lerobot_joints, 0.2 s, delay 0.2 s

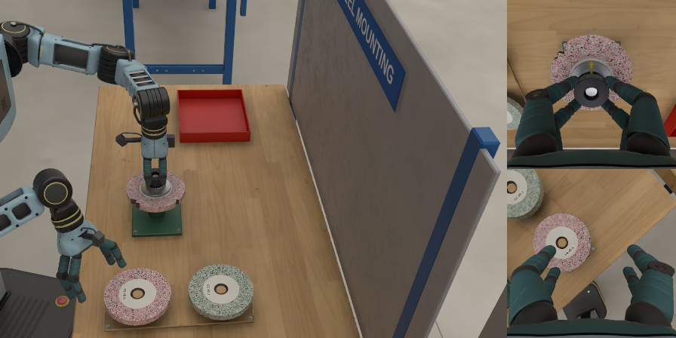R joints 58 66 -49 116 -120 95 -25, 511 -328 156, 39 -17 -90, -41 -91 0, 98, tips 19 -57 131, 19 57 131, -19 58 131, -19 -57 131. L joints 81 11 -70 73 -105 104 165, 529 26 151, 1 0 -100, -30 95 0, 32, tips 19 25 131, 19 -24 131, -19 -22 130, -19 21 130. Torso joints 707. Base. Camera 916 -1114 1199, -9 76 -65, 98 19 8
{"right_j1.pos": 58.1, "right_j2.pos": 65.7, "right_j3.pos": -49.3, "right_j4.pos": 116.3, "right_j5.pos": -120.5, "right_j6.pos": 95.0, "right_j7.pos": -25.2, "right_grip.pos": 88, "right_thumb_x.pos": 18.6, "right_thumb_y.pos": -56.9, "right_thumb_z.pos": 131.0, "right_index_x.pos": 18.6, "right_index_y.pos": 57.5, "right_index_z.pos": 130.8, "right_middle_x.pos": -18.6, "right_middle_y.pos": 57.5, "right_middle_z.pos": 130.8, "right_ring_x.pos": -18.6, "right_ring_y.pos": -57.4, "right_ring_z.pos": 130.8, "left_j1.pos": 81.1, "left_j2.pos": 11.3, "left_j3.pos": -69.7, "left_j4.pos": 72.6, "left_j5.pos": -104.7, "left_j6.pos": 104.4, "left_j7.pos": 165.1, "left_grip.pos": 29, "left_thumb_x.pos": 19.0, "left_thumb_y.pos": 24.6, "left_thumb_z.pos": 130.5, "left_index_x.pos": 18.6, "left_index_y.pos": -23.9, "left_index_z.pos": 130.7, "left_middle_x.pos": -18.6, "left_middle_y.pos": -21.7, "left_middle_z.pos": 130.4, "left_ring_x.pos": -18.6, "left_ring_y.pos": 21.5, "left_ring_z.pos": 130.4, "t1.pos": 706.9, "forward.pos": 0.0, "left.pos": 0.0, "turn_left.pos": 0.0}

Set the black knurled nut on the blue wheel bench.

{"right_j1.pos": 58.0, "right_j2.pos": 65.9, "right_j3.pos": -49.3, "right_j4.pos": 116.5, "right_j5.pos": -120.4, "right_j6.pos": 95.0, "right_j7.pos": -25.1, "right_grip.pos": 88, "right_thumb_x.pos": 18.6, "right_thumb_y.pos": -57.0, "right_thumb_z.pos": 131.0, "right_index_x.pos": 18.6, "right_index_y.pos": 57.5, "right_index_z.pos": 130.8, "right_middle_x.pos": -18.6, "right_middle_y.pos": 57.5, "right_middle_z.pos": 130.8, "right_ring_x.pos": -18.6, "right_ring_y.pos": -57.5, "right_ring_z.pos": 130.8, "left_j1.pos": 82.7, "left_j2.pos": 11.9, "left_j3.pos": -68.5, "left_j4.pos": 74.3, "left_j5.pos": -103.3, "left_j6.pos": 106.7, "left_j7.pos": 165.0, "left_grip.pos": 16, "left_thumb_x.pos": 18.0, "left_thumb_y.pos": 10.5, "left_thumb_z.pos": 126.5, "left_index_x.pos": 18.6, "left_index_y.pos": -2.9, "left_index_z.pos": 123.7, "left_middle_x.pos": -18.6, "left_middle_y.pos": -3.7, "left_middle_z.pos": 124.4, "left_ring_x.pos": -18.6, "left_ring_y.pos": 4.4, "left_ring_z.pos": 124.4, "t1.pos": 707.0, "forward.pos": -0.1, "left.pos": -0.2, "turn_left.pos": 0.0}
